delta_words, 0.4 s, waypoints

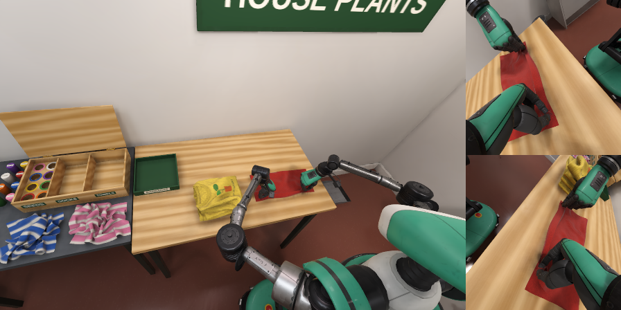R 494 949 589, 25 97 4, -96 25 -12, 0, tips 15 39 123, 17 53 125, 7 45 63, -10 43 56, -22 42 51. L 244 950 532, -25 96 -9, -91 -27 -33, 0, tips 16 -39 123, 17 -54 124, 7 -45 63, -10 -43 56, -22 -42 51. Base. Camera 971, 8 76 64, 99 -10 0

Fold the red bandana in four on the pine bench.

R down 4 tipnear 1 tipleft 8t501511496i502489495m500500500r500500500l500500500 L left 1 down 4 tipaway 3 tipright 8t500490496i502510496m500500500r500500500l501501500
